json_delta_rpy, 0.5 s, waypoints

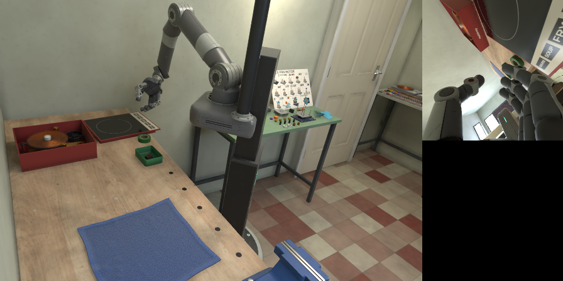R 473 -50 1023, -7 94 -33, -61 -30 -73, 34, tips 0 -30 176, 30 28 178, 0 28 178, -30 27 178. Base. Camera -201 1317 1615, 19 -87 -46, -96 -27 12

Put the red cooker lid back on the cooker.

{"arm": {"position": {"x": -20.1, "y": -69.7, "z": -43.0}, "rotation": {"roll": 13.5, "pitch": -23.8, "yaw": -21.5}, "grip": 0.22, "thumb": {"thumb_x": 0.0, "thumb_y": 0.5, "thumb_z": 0.1}, "index": {"index_x": 0.0, "index_y": 0.3, "index_z": 0.0}, "middle": {"middle_x": 0.0, "middle_y": -0.5, "middle_z": 0.1}, "ring": {"ring_x": 0.0, "ring_y": 0.3, "ring_z": 0.1}}}
